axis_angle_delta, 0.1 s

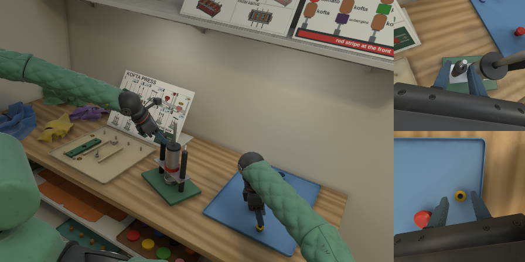R 471 -646 67, -5 -34 -94, -99 14 1, 44. L 683 -241 186, 33 -56 -76, -86 -51 0, 33. Base. Camera -399 -463 843, 87 7 -48, 14 -98 11

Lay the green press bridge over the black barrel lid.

right position: 0.0 0.0 0.0
left position: -0.5 2.2 1.4; rotation: 0.30 0.46 0.84 1.2
base: 0.0 0.0 0.0
